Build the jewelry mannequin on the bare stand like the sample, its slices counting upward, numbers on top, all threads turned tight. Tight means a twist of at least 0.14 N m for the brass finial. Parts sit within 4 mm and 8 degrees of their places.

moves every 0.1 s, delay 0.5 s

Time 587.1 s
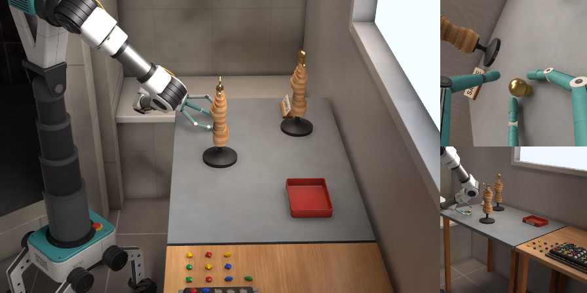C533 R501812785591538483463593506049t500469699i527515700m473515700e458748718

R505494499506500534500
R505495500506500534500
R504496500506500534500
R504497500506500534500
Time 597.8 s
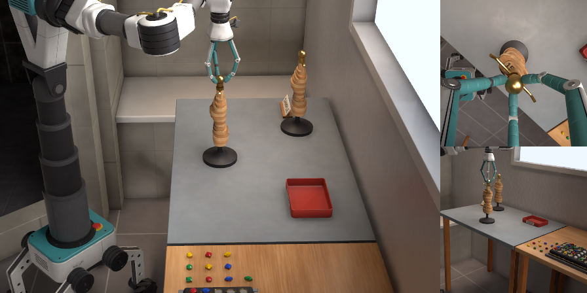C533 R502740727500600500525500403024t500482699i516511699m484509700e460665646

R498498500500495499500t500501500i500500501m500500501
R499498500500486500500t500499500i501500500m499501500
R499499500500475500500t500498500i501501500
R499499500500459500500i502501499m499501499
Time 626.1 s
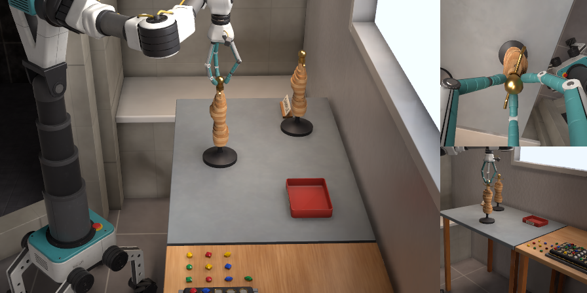C533 R502741727499600500403499525026t500481700i517510700m483510700e460666645

R498498500500557500500
R498498500500557500500m521486491
R498498500500557500500i476490491
R498498500499557500500
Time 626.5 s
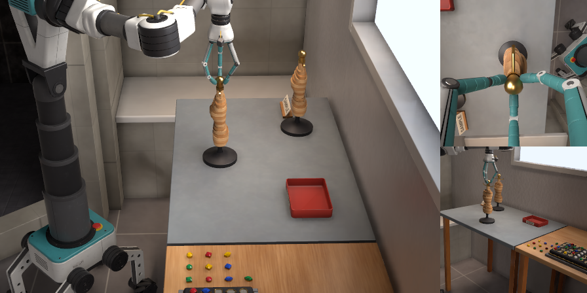C533 R502741727499600500417499556024t500481698i517508699m484510699e460666645

R498498500499558500500
R498498500499558500500e499500499
R498499500500555500500
R498499500500544500500
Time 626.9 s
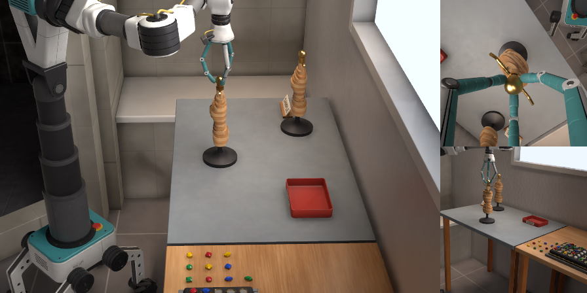C533 R502741727499600500471500596024t500481698i517508699m485510699e460666645

R498500500500532500500m521485491
R498500500499523500500
R499500500499519500500t500512496i480492492m517487492
R499500500500518500500t500514495i477491491m520487491
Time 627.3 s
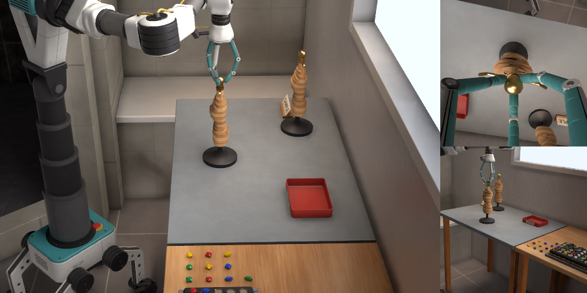C533 R502741727499600500539500592024t500481698i517509699m484509699e460665645

R499500500500518500500t500515495i477490491m521486491
R498500500500518500500m522487491
R498500500500517500500
R498500500500517500500
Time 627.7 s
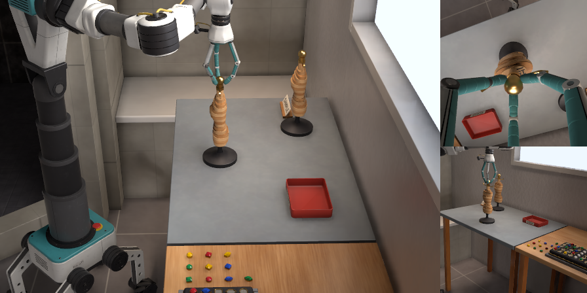C533 R502741727499600500577500563024t500481698i516509699m484509699e460665645

R498500500500518500500
R498500500500518500500
R498500500500518500500
R498500500500518500500
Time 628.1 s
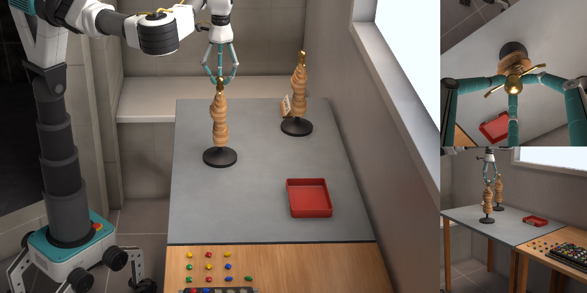C533 R502742727499600500588500547024t500481698i516509699m484508699e460665645

R498500500499518500500
R498500500499518500500
R498500501500517500500i475493491m519484491e500502500
R499500501500514500500
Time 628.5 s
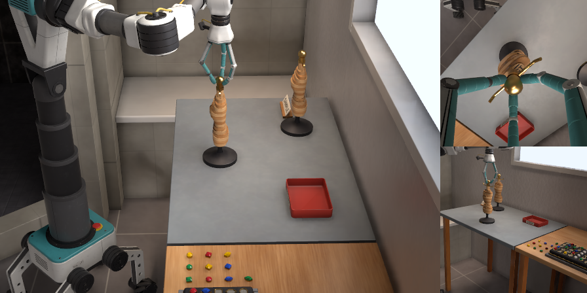C533 R502742727499600501596500527024t500481698i516509699m484509699e460665645

R499500500500510500500
R498499500500499500500
Ri474495491m518482491
hold
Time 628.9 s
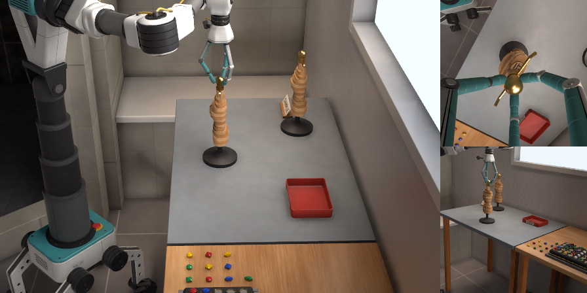C533 R502742727500600500600500503024t500481698i517507699m485510699e460665645

hold
hold
R498499500500505500500
R498499500500510500500t500519493i469492487m523479488
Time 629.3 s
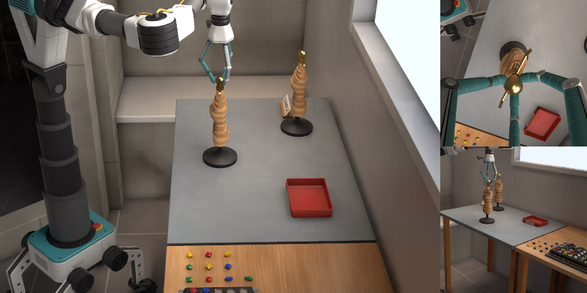C533 R502742727500600500600500494024t500481698i517507699m485510698e460665645

R499499500500513500500t500520493i467491487m524478488
R499499500500513500500m524478487
R499499500500509500500i467492487m524477487
hold
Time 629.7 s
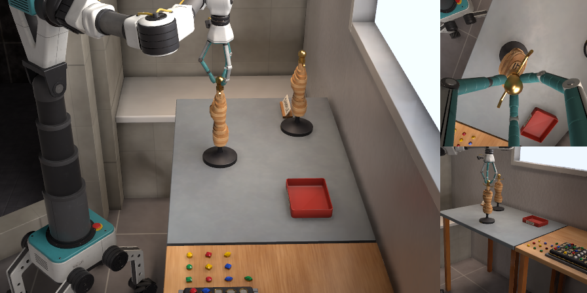C533 R502742727500600500600500497024t500481698i517508699m485510698e460665645

hold
hold
Rt500515495i476492491m519483491
Rt500505499i491498498m506494498
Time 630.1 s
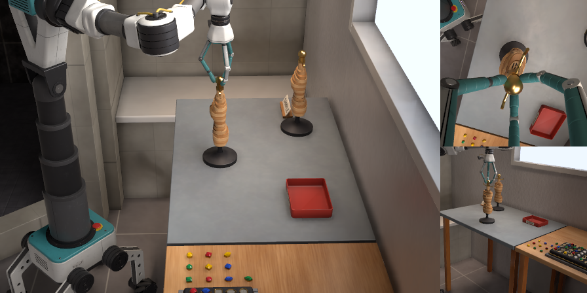C533 R502742727500600500599500484024t500482698i517507699m485510698e460665645

Rt500499500i500501500m499500500
Rt500499500i501501500m499501500
R498499500500501500500t500499500i501502500m498501500
Rt500498500i501502500m498501500
Rt500497500i503502500m497501500
Rt500497500
Ri503502500m496502500
Rt500498500i502503500
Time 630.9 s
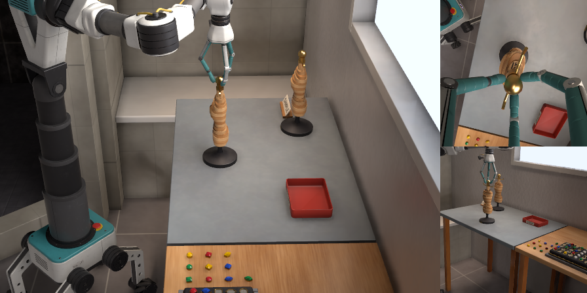C533 R502742727500600501598500481028t500479698i519508699m483511699e460665645

R498497501t500498501m497501500
R498493501t500498501
R498486501m499500501
R497475501
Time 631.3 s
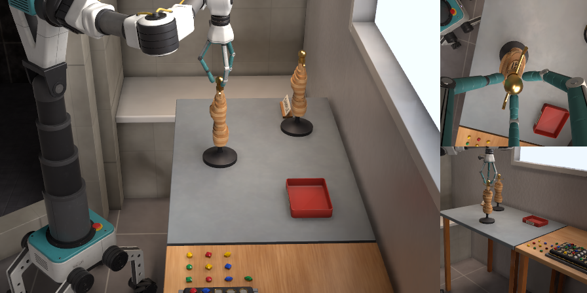C533 R502742727500600501598501481036t500476698i522510699m480512699e460665645

R495466503i500501500
R489465508
R482469514
R470477524
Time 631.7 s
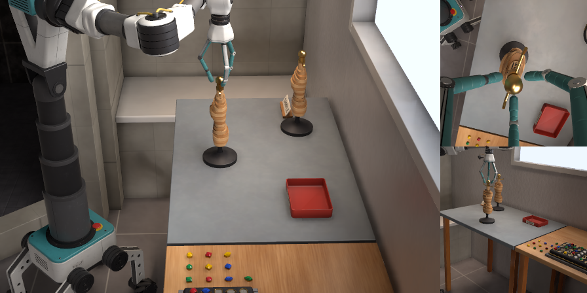C533 R502741727500600501598501481040t500473699i523513699m477513699e460665645

R461483532
R458489535
R461493532
R470496524
